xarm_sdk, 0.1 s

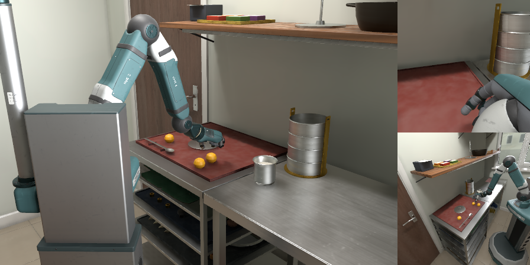R 434 -342 81, 65 3 -76, 5 -100 0, 36, tips 15 12 124, 15 82 125, 6 43 75. Base. Camera -1042 -351 636, 95 4 -32, 4 -100 -2
arm.set_servo_cartesian([434.3, -342.4, 81.4, 179.6, -40.3, 3.2])
arm.set_gripper_position(321)
arm.move_thumb(15.2, 11.6, 124.4)
arm.move_index(15.3, 82.1, 125.2)
arm.move_middle(6.2, 43.4, 74.7)
base.move(0.0, 0.0, 0.0)

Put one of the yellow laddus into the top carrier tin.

arm.set_servo_cartesian([435.5, -340.3, 80.9, 179.8, -40.4, 3.3])
arm.set_gripper_position(324)
arm.move_thumb(15.4, 11.2, 124.4)
arm.move_index(15.4, 82.1, 125.2)
arm.move_middle(6.2, 43.5, 74.9)
